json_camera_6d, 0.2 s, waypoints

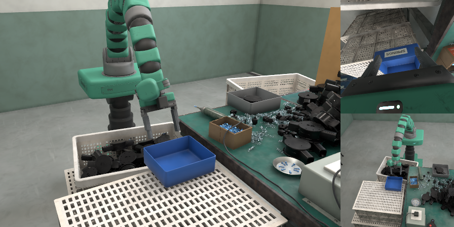R -21 59 962, 21 98 5, 86 -21 46, 91. Camera 473, 0 -92 -40
{"arm": {"position": [-0.021, 0.059, 0.962], "rotation": [-0.455, 0.055, 0.889, 0.865, -0.210, 0.456], "gripper": 0.091}}

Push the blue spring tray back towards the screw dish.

{"arm": {"position": [-0.028, 0.066, 0.959], "rotation": [-0.448, 0.061, 0.892, 0.869, -0.203, 0.451], "gripper": 0.091}}
